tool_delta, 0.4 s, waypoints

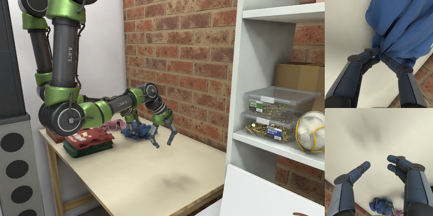R 0 424 958, 0 100 0, -94 0 -33, 38, tips 0 -28 146, 12 27 146, -12 27 147. L -160 533 1364, 20 97 16, 64 -26 73, 0, tips 0 8 145, 12 -5 147, -12 -4 146. Base. Camera 587, 0 27 96, 100 0 0

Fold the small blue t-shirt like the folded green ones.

R500500500500500500499t500501500i500500500m500500500 L492517426498501500500t500469479i500527484m500525485 B500500500
